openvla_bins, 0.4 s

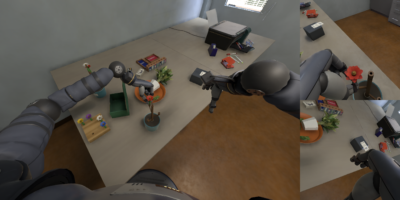R 236 -9 458, 0 62 79, 12 -78 61, 96, tips 15 -12 123, 21 106 124, 4 106 125, -13 107 122, -28 104 102. L -2 3 599, 23 88 41, -88 37 -29, 0, tips 17 -34 124, 17 -53 126, 6 -45 63, -10 -43 56, -22 -42 51. Base. Camera 683, 0 -62 -79

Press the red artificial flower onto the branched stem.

128 128 128 128 128 128 255 128 128 128 128 128 128 128 128 128 128 128 128 128 128 128 127 131 133 128 128 128 1 128 128 127 128 129 128 128 128 128 128 128 128 128 128 128 128 128 128
